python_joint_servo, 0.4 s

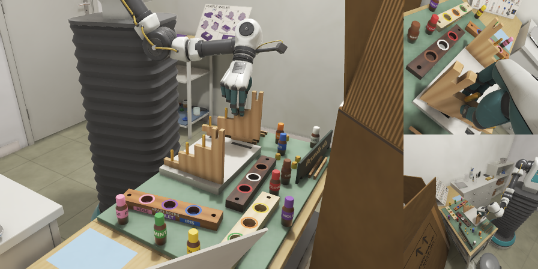R joints 27 -3 72 -39 -101 90, 491 -314 144, -1 2 -100, -9 -100 -2, 7, tips 15 35 124, 24 56 126, 6 57 125, -10 42 56, -22 41 51. Torso joints 450. Base. Camera 659 -1231 513, -27 86 -43, 96 29 0
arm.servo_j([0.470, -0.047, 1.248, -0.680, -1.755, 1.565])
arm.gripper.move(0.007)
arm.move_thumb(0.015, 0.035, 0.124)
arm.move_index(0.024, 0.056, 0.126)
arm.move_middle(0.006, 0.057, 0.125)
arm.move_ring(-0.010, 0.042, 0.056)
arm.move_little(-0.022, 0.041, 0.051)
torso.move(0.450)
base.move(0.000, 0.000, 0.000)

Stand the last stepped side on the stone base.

arm.servo_j([0.525, -0.040, 1.154, -0.657, -1.829, 1.735])
arm.gripper.move(0.000)
arm.move_thumb(0.017, 0.050, 0.119)
arm.move_index(0.022, 0.047, 0.122)
arm.move_middle(0.006, 0.051, 0.122)
arm.move_ring(-0.011, 0.042, 0.056)
arm.move_little(-0.021, 0.041, 0.051)
